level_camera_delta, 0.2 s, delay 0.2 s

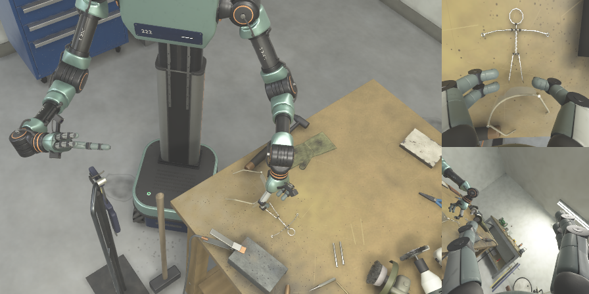R -291 1060 765, 91 -34 -22, -41 -80 -44, 126, tips 0 -75 146, 12 74 147, -12 74 147. L 289 1370 771, 5 99 -16, -78 -6 -62, 49, tips 0 34 131, 12 -33 131, -12 -32 131. Camera 1428, 6 81 59, 100 -8 0

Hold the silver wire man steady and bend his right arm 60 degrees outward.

R500500500500500500499t500501501i500500500m500500500 L491454515478497495499t500499500i500500500m500500500
